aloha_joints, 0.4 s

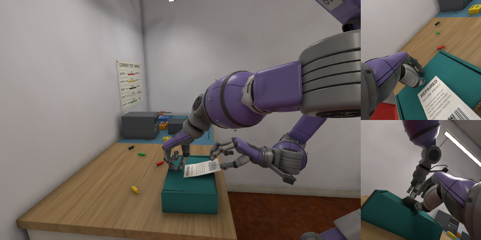R joints 50 22 -61 118 -66 -64 77, 523 -6 103, 88 3 -47, 47 1 88, 21, tips 15 28 125, 24 64 125, 6 64 125, -10 41 66. L joints 131 17 -112 79 70 -50 62, 643 -2 79, -4 0 -100, -97 23 4, 6, tips 16 -42 123, 23 -73 124, 6 -54 124, -10 -42 59. Torso joints 327. Base. Camera 562 522 375, 13 -96 -25, -99 -13 -2
[2.280, 0.297, -1.958, 1.384, 1.218, -0.880, 1.075, 0.06, 0.016, -0.042, 0.123, 0.023, -0.073, 0.124, 0.006, -0.054, 0.124, -0.010, -0.042, 0.059, 0.869, 0.378, -1.058, 2.060, -1.156, -1.125, 1.341, 0.22, 0.015, 0.028, 0.125, 0.024, 0.064, 0.125, 0.006, 0.064, 0.125, -0.010, 0.041, 0.066, 0.327, 0.000, 0.000, 0.000]

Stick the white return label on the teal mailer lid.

[2.263, 0.287, -1.966, 1.366, 1.241, -0.887, 1.051, 0.00, 0.017, -0.058, 0.117, 0.023, -0.067, 0.124, 0.006, -0.047, 0.121, -0.010, -0.043, 0.057, 0.871, 0.377, -1.057, 2.058, -1.154, -1.124, 1.341, 0.22, 0.015, 0.028, 0.125, 0.024, 0.064, 0.125, 0.006, 0.064, 0.125, -0.010, 0.041, 0.065, 0.327, 0.000, 0.000, 0.000]
